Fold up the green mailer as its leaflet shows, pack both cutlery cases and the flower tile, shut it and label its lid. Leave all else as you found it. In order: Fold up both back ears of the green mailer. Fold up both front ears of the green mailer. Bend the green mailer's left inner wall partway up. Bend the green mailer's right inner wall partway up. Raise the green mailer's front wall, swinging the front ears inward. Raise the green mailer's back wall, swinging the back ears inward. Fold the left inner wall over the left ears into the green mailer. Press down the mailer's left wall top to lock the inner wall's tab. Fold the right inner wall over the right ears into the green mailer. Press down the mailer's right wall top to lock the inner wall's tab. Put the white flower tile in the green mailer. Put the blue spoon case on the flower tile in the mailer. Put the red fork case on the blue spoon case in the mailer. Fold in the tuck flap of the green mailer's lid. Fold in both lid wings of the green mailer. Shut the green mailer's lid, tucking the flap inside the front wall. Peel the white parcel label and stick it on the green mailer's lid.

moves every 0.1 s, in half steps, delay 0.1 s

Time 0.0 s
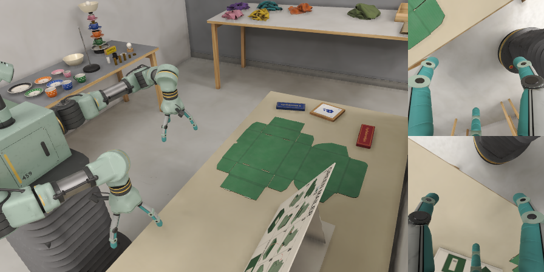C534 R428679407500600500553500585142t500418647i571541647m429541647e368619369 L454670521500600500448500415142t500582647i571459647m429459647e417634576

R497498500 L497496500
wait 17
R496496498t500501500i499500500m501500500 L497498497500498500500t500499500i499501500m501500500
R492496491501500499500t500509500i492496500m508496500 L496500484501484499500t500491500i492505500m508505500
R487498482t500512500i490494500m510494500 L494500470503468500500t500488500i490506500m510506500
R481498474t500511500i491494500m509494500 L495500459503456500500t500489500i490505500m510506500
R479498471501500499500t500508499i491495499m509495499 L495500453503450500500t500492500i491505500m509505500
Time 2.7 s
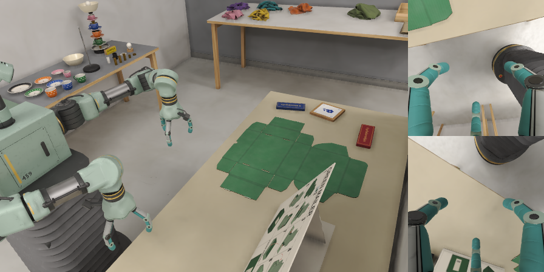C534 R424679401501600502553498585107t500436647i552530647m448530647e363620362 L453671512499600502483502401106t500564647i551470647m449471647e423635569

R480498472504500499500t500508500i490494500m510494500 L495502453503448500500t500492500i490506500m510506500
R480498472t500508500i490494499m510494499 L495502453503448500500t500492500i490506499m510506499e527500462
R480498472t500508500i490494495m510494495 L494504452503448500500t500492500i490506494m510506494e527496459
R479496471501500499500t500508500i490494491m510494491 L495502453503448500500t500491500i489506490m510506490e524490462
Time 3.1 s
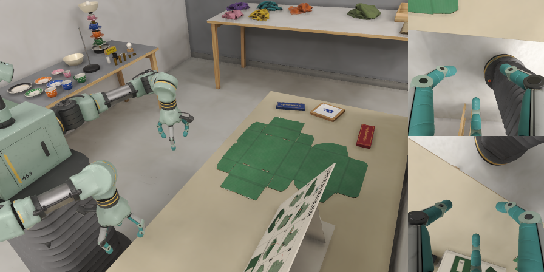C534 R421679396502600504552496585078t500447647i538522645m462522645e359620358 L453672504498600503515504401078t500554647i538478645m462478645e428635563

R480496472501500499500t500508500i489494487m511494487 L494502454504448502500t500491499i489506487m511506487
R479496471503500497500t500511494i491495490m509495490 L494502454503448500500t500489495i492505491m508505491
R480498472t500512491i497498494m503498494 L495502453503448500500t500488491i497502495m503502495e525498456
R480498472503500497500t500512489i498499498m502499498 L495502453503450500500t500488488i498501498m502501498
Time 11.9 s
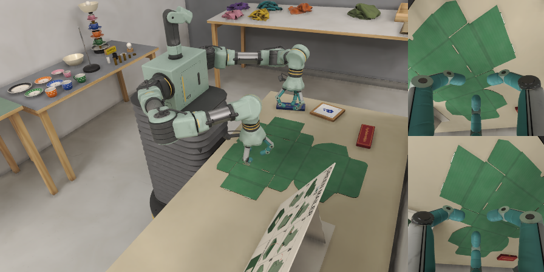C534 R530679479510598515554482583044t500470633i526515632m474515632e456625457 L583679561491598485554517583043t500530632i525486633m475486633e579647634

R526522490 L523522487
R549546474 L545546470
R571568462 L566568454
R580576457 L576576447
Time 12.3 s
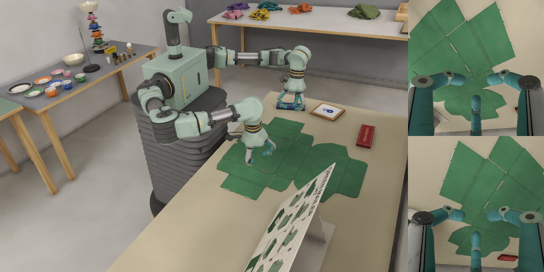C534 R535683477509598515554482583044t500470633i526515632m474515632e461628459 L587683558490598485553518583043t500530632i525486633m475486633e579649631

R583576457 L577578448
R577572460 L573572452
R554550473 L551552467
R528528486 L528528483
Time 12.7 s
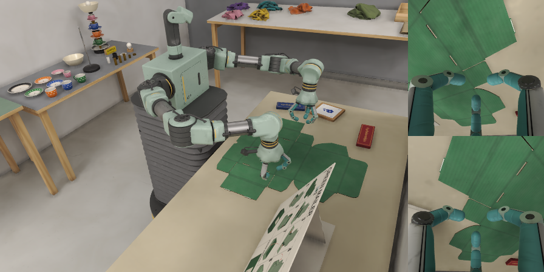C534 R548695470509598515553482583044t500470633i526515632m474515632e473634463 L599695550490598485553518583043t500530632i525486633m475486633e578652621

hold
hold
R499496501
hold
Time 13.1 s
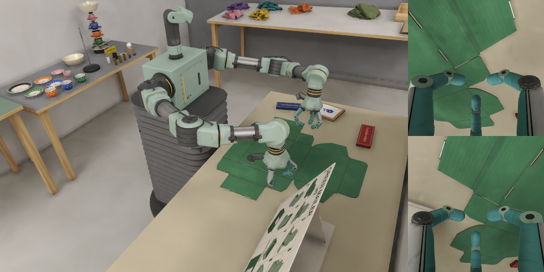C534 R550698469510598515553482583044t500470633i526515632m474515632e474635464 L601698549490598485554518583043t500530632i525486633m475486633e577653620

hold
hold
R504540504 L497538497500498500500
R510578508500498500500 L498578491
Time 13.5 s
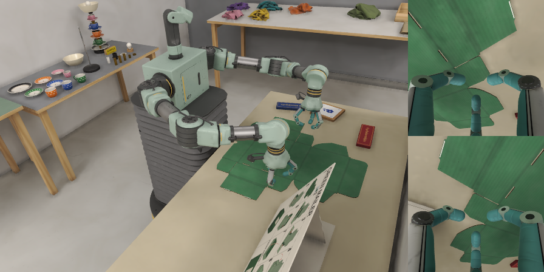C534 R551698469510598515554482583044t500470633i526515632m474515632e474636464 L602698548490598485554518583043t500530632i525486633m475486633e577653620

R511598509 L498598491
R508584506 L499582493
R503550503 L497548497
hold
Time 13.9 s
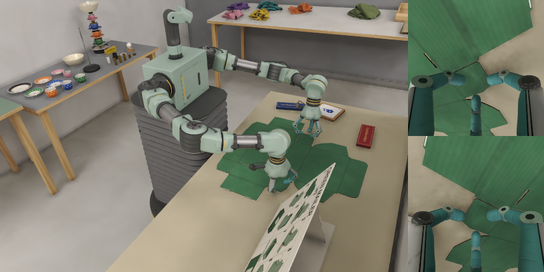C534 R553712469509598515553482583044t500470633i526515632m474515632e477644466 L602712547490598485553518583043t500530632i525486633m475486633e575661619

hold
Rt500499502
Lt500501502
hold
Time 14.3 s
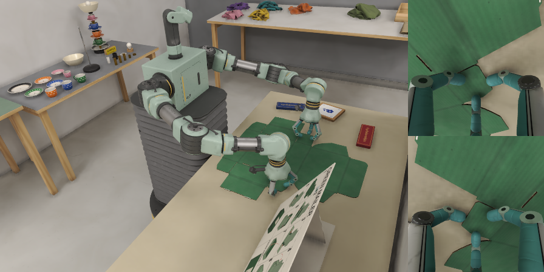C534 R552712469509599514553483583042t500472631i526515632m474515632e477644466 L602712547491599485553517583042t500529631i525486633m475486633e575662618

R501504507t500498503 L494502497
R505500514 L492500491t500502503
R506498516 L489498488
R505500514t500498503 L491498490
R501496510 L492496494
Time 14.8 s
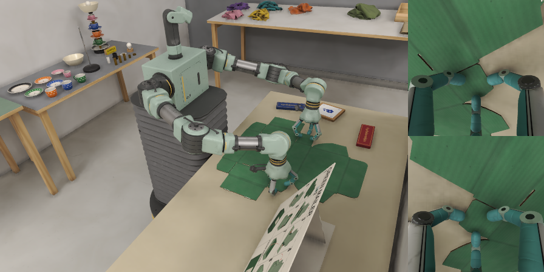C534 R553712470509599514553483583044t500469633i526515632m474515632e478644466 L601712546491599486553517583044t500532633i525486633m475486633e575661617

R501490510 L492490494
R501480510 L492480494t500498501
R501468510t500502500 L492468494
R502456511t500504499 L490454492t500496499
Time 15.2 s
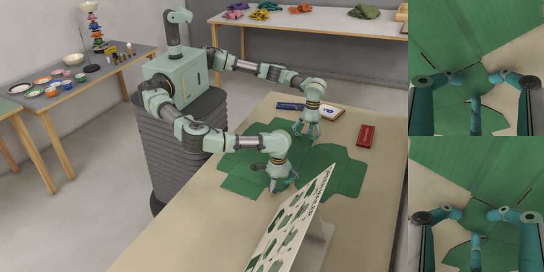C534 R554710471509599514553483583046t500466635i526515632m474515632e478643466 L601710545491599486553517583045t500534635i525486633m475486633e575660617

R505446517 L488444490t500494498
R510442523t500506497 L482440481t500493497
R515442532t500507497 L477442472
R521444541t500508496 L472444463t500492496
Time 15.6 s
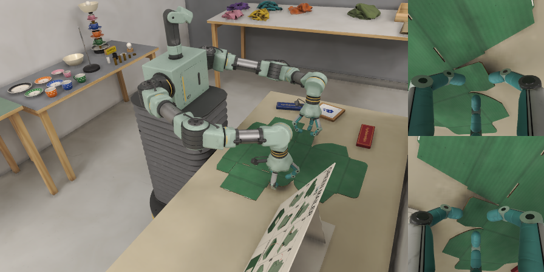C534 R555701473509599514553483583046t500466635i526515632m474515632e479638467 L599701543491599485552517583045t500533635i525486633m475486633e576655616

R527448551t500509496 L465448453t500492496
R533456560t500509496 L460456444t500492497
R537466567t500508498 L458466439
R538478568 L456480437e480498440
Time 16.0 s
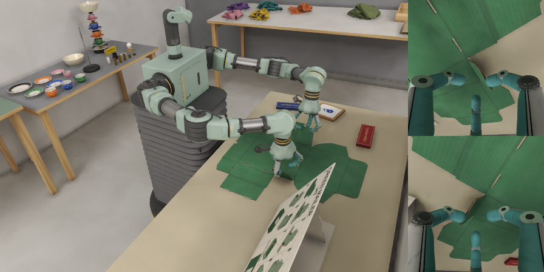C534 R560694481509599514553483583040t500476629i526515632m474515632e483634470 L594694535491599485553517583039t500524629i525486633m475486633e575650609

R537492567503500500500t500501502 L458492439497500503500
R534506561506500497500t500498503 L460506444494500503500t500502503
R530520554509500495500t500496504 L464520452491500505500t500504503
R523534544512500492500t500495504 L469534460488500508500t500505504
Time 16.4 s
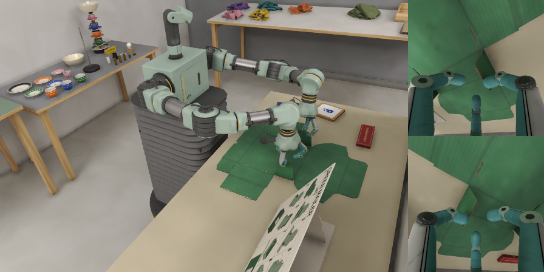C534 R566695491511598517552480583040t500476631i526515632m474515632e489634475 L588694526489598483553520583039t500524630i525486633m475486633e573652602

R517546533513500491500t500493505 L476546468487500509500t500507505
R514544528513500491500t500495502 L481544474487500509500t500505503
R510540526513500491500 L483540478485500508500
R507536523513500491500 L485536484485500508500t500502500
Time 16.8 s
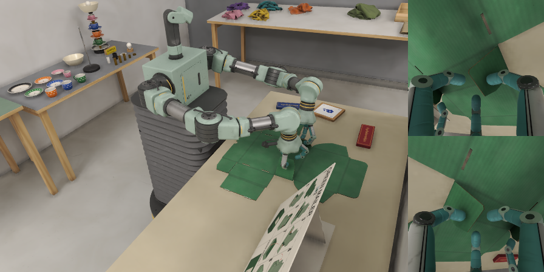C534 R569701495514596523551473581044t500470634i526515632m474515632e489641475 L586701521485596477551528581043t500530634i525486633m475486633e571659600

R505534517512500492500 L489536488487500506500
R504534510512500492500 L492534494488500508500
R501530504510500493500 L494530497490500507500
R500526503509500495500 L496526498491500505500
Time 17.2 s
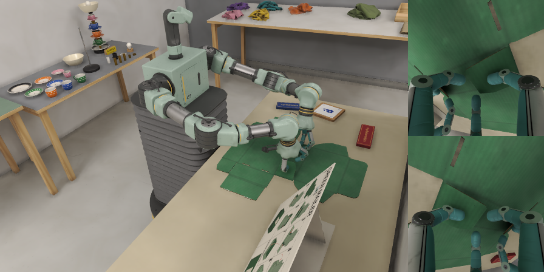C534 R570707497519594530550465579044t500470634i526515632m474515632e488647474 L584707519480593470550536579043t500531633i525486633m475486633e569665601

R498522504t500500499 L497522500t500500499
R498518504 L497518500
R500516506
R498494504499500501500 L497492500503500500500
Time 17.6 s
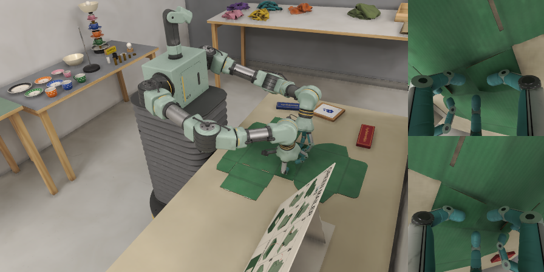C534 R570709497520593530550464579043t500471631i526515632m474515632e488649474 L584709520481593469550537578043t500530631i525486633m475486633e569667602

R499454501496500504500t500499502 L500452503506500497500t500501502
R492412494491500508500 L505412512512500495500
R482378481484500509500 L512378525515500489500
R459384475483500511500 L505384547516500488500t500499500
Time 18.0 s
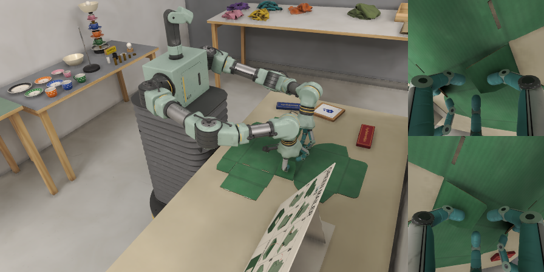C534 R570699496516595526551469580044t500470633i526515632m474515632e489641474 L585699520483595474551531580043t500531633i525486633m475486633e571659601

R432414476484500509500 L492414572515500489500
R406452480487500509500t500501499 L477452594515500492500
R385478486488500508500 L462480610512500495500
R373496494491500508500 L451496618510500496500
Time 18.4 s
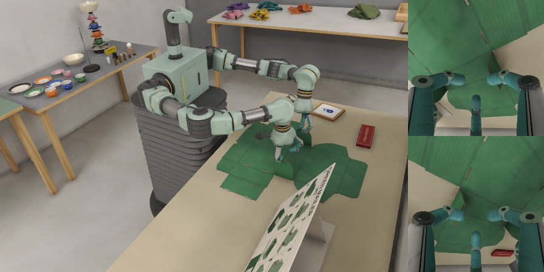C534 R557689492512598518552478582043t500470633i526515632m474515632e480632468 L583689533489598481552522582043t500530633i525486633m475486633e575651610

R367504499493500507500 L443504622507500496500e515530603
R367512508 L435512619506500497500
R368520515497500503500 L430520613504500499500
R369526522 L424528607
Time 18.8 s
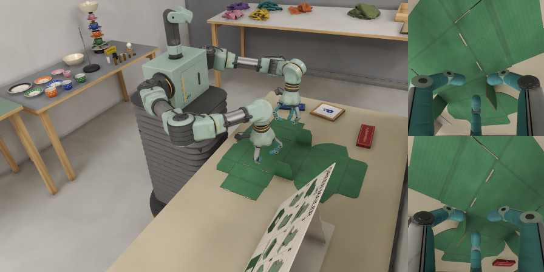C534 R534691492510598515553483583043t500471632i526515632m474515632e464632459 L573691554491598484553518583043t500530633i525486633m475486633e578657627

R370532526 L422532604
R373532529 L419532604
R373534529 L419534604
R381542533 L421542594
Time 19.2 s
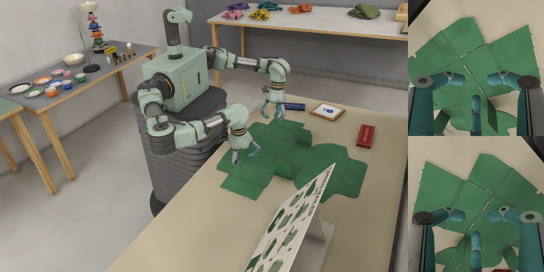C534 R513697497510598514553483583043t500471632i526515632m474515632e448636454 L560696571491598485553518583043t500530633i525486633m475486633e576663642

R395560533 L424560580
R422560530 L439560555
R455544519 L462544532
hold
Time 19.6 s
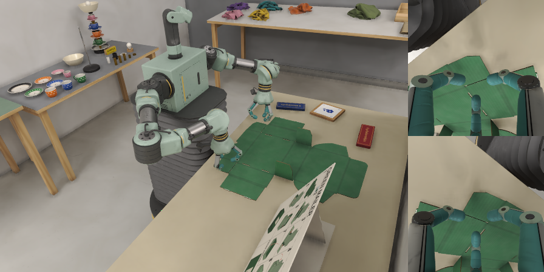C534 R502705501509599514553483583043t500471632i526515632m474515632e439642453 L552705579491598485553518583043t500530633i525486633m475486633e572671652

hold
hold
hold
R494516505 L493516501
R493532507 L492532500
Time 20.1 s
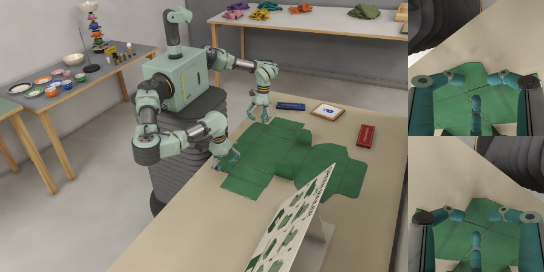C534 R501706501509599515553483583043t500471632i526515632m474515632e438642453 L551706580490598485553518583043t500530633i525486633m475486633e572671653

R493542507 L490542501
R495536507e508518503 L494536500
R504522510e511508501 L492522494
R506508516 L491510490
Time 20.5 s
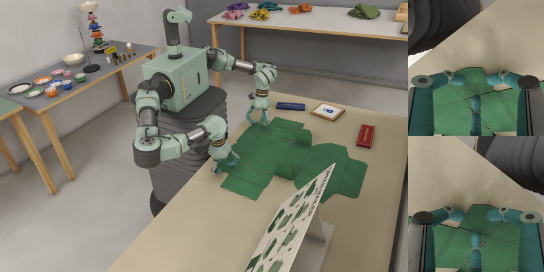C534 R501712502509599515553483583043t500471632i526515632m474515632e439645453 L550712579490598485553518583043t500530633i525486633m475486633e570675653

R506500513 L491502490
R504498510 L493500493
R503492506 L495494494
R503484506 L495484494t500497500
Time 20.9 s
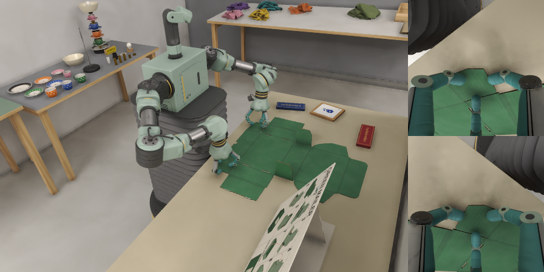C534 R501712503509599514553483583045t500468633i526515632m474515632e441645453 L549712578491599486553517583044t500532633i525486633m475486633e570675652

R504472507t500504500 L495472494t500496500
R504462510 L493462493t500495499
R505452514t500506498 L491452490t500494498
R508446517t500507498 L487448485t500492497
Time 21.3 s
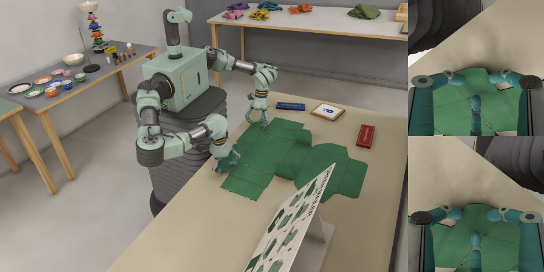C534 R502708504509599514553483583046t500466635i526515632m474515632e441643453 L549708578491598485552517583046t500534635i525486633m475486633e572673650

R514444525t500508497 L484444477
R520444533t500509496 L479444468t500490496
R526448544t500510496 L472448458t500490496
R532452552t500510496 L467452449t500490496e516470426
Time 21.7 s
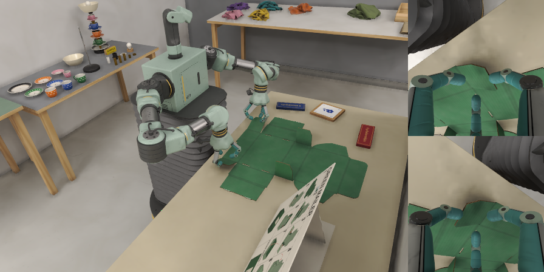C534 R504700507509599514553484583046t500467633i526515632m474515632e446638454 L547700575491599486552517583045t500533633i525486633m475486633e575668642

R535462560t500509498 L462462443t500491498e512472418
R539472564 L460472439
R539486564503500497500t500502502 L459484437t500499502
R538498563504500496500t500499503e567504523 L459498440496500501500t500502503
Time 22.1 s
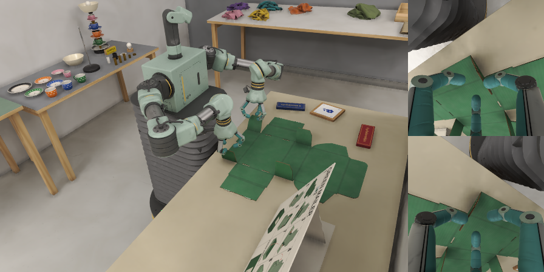C534 R509694515509599514553483583039t500477629i526515632m474515632e458636457 L542694566491599486553517583038t500522629i525486633m475486633e576664629

R533514557509500495500t500497504 L463514447493500504500t500504504
R527526548510500493500t500495505 L467526455490500507500t500505504
R521538538513500494500t500493505 L475540466487500509500t500507505
R517544531513500491500t500493503 L480544472487500509500t500506503
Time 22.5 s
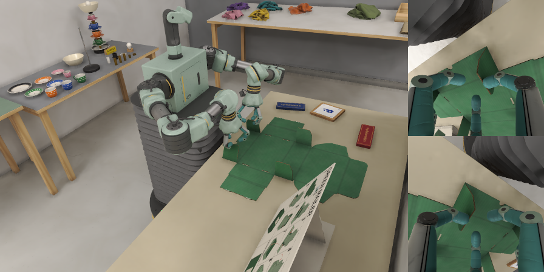C534 R515697525512598519552478582041t500474633i526515632m474515632e464640459 L536697557488598482552522582041t500527633i525486633m475486633e574669622

R513542526513500491500 L484542477485500508500t500504501
R510540523513500491500t500496501 L484540479485500508500
R509536519513500491500 L488536484485500508500
R506536513512500492500t500499500 L491534490487500506500
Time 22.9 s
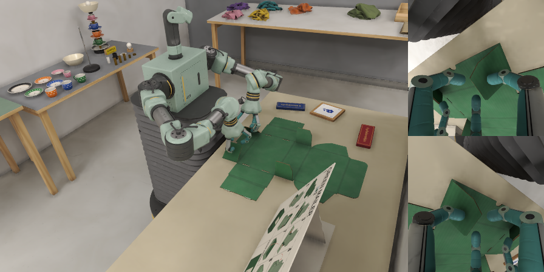C534 R517703528516596525551471581044t500469634i526515632m474515632e464647459 L533703553484596475551530581043t500530634i525486633m475486633e570678624

R504532507512500492500 L496532496490500507500t500501500
R500528503510500493500t500500499 L497528500490500507500
R500524503t500500499 L497524500
R500520503 L497520500t500500499
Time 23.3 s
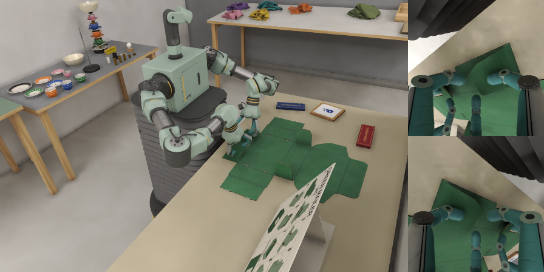C534 R518708529520593531550463578044t500470632i526515632m474515632e460653459 L533708552480593469550537579043t500530633i525486633m475486633e568684629

R501516504 L496516498
R501510504t500499501 L496508498500500500500
R499484501499500501500 L497472500504500499500t500501502
R497452500496500504500t500499502 L501428504509500495500
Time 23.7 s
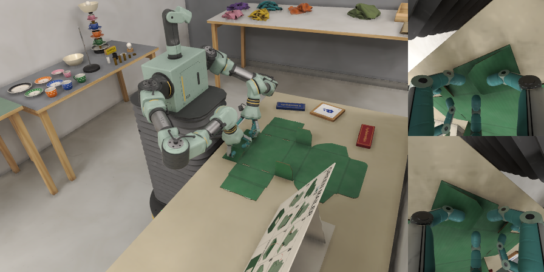C534 R518709529520593530550464579043t500470631i526515632m474515632e461653459 L533709552481593469550536579043t500529631i525486633m475486633e568683628

R495420494493500507500e518432499 L511390517512500492500
R489402488488500508500 L521376535516500488500
R487404482487500509500t500501501 L546402553517500489500t500499500
R493418477485500508500t500501500 L571436566516500491500
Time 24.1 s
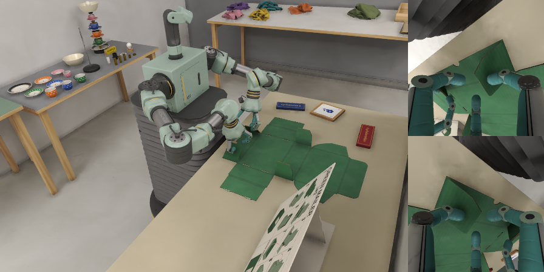C534 R517696527516596525551471581044t500469633i526515632m474515632e464642459 L536692556486596477552527581043t500530633i525486633m475486633e574668623

R518450478485500508500 L596470572512500495500
R549482482485500508500 L607490576509500495500
R574510489485500511500 L614502575507500496500
R588524493487500509500 L617510572507500496500
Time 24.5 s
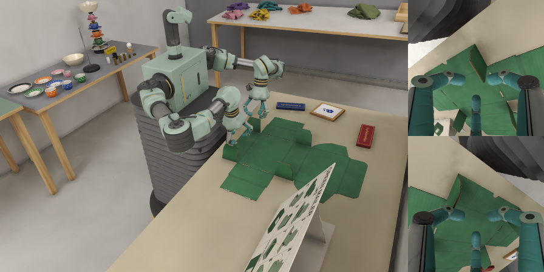C534 R521690524512598518552478582043t500470633i526515632m474515632e469635461 L550689566489598482552521583043t500530633i525486633m475486633e577660638

R592530494487500509500 L619520565
R592534494487500506500 L619530557503500497500
R587542494485500508500 L618540549
R578550494483500508500 L617548545
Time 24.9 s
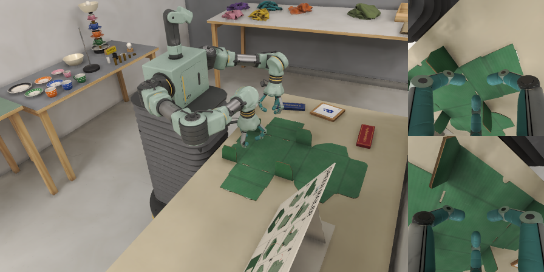C534 R535696523506599512553487584043t500470633i526515632m474515632e482635469 L569692576490598485553518583043t500530633i525486633m475486633e576657652

R571562495481500509500 L605564535
R561566496481500509500 L585574525
R543552496487500506500 L552562515
hold
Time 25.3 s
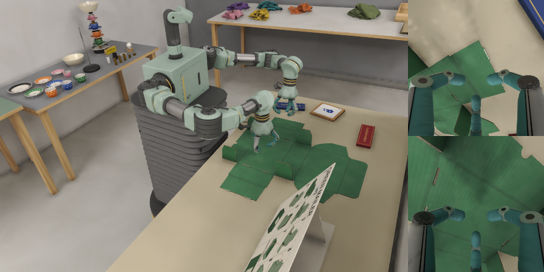C534 R548707522500600501554499584043t500470633i526515632m474515632e493637478 L586704582489598485553518583043t500530633i525486633m475486633e574660657

hold
hold
L496496498
hold
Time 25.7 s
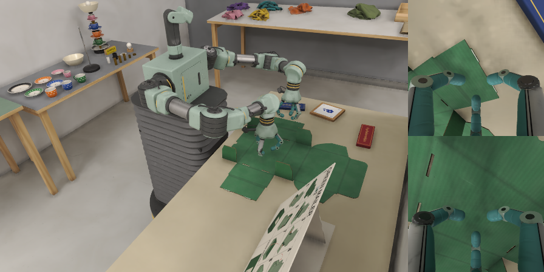C534 R549708521500600500554500584043t500470633i526515632m474515632e494638479 L587706582490598485553518583043t500530633i525486633m475486633e574661657

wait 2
L497496497
hold
L497496497
hold
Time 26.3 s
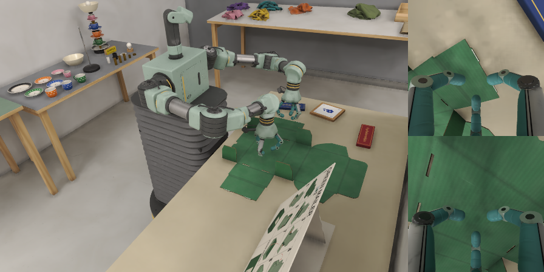C534 R549708522500600500554500584043t500470633i526515632m474515632e494638479 L587706582490598485553518583043t500530633i525486633m475486633e574661657

hold
R499514499 L496514496
R499530496 L496530496
R499538496 L496540496
R499532496 L496536496
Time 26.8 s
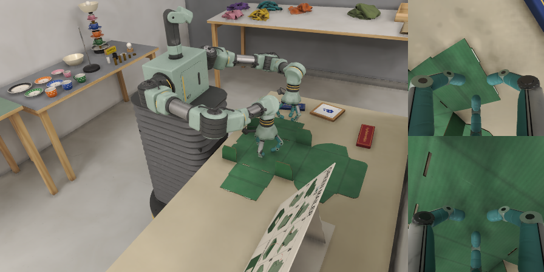C534 R549711521500600500554500584043t500470633i526515632m474515632e494640479 L587709581490598485553518583043t500530633i525486633m475486633e574663657

R497518500 L492522491
L489508485
Rm500500501
L493498490
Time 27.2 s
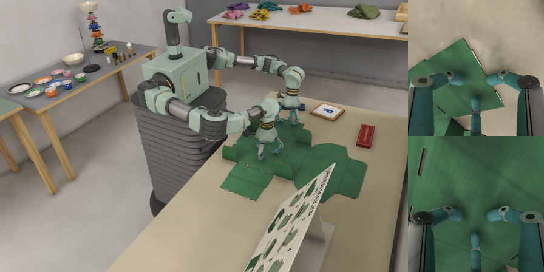C534 R549713521500600500554500584043t500470632i526515632m474515632e494641479 L586712580491598485553517583043t500531633i525486633m475486633e573664655

Ri500500501 L495496491t500499500
L495490491t500498500
Rt500501501i500501502 L496482493496502501500
Rm500501502 L495474494493502504500t500496499
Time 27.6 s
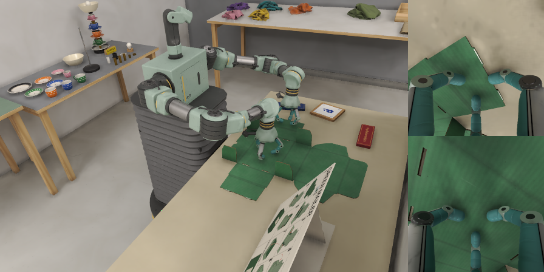C534 R549713521500600500554500584043t500470632i526514632m474514632e494641479 L586711580490598485552517583045t500533634i525486633m475486633e574664655

Ri499501502 L495466494487500506500t500495498
L495462494485500508500t500494498
L493460490483500511500t500493497
L491456487480502513500t500492497
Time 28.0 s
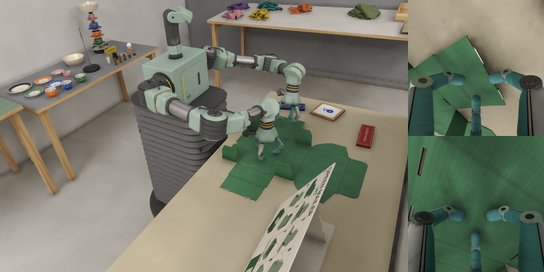C534 R549713521500600500554500584042t500471632i525514632m475514632e494641479 L586706579486596478551526582045t500533634i525486633m475486633e573663657

L487454482478502515500t500491496
Rm499502502 L484454479478502515500t500491496
Ri501502502 L481456474480500513500e497514494
L479458471481500512500t500492498
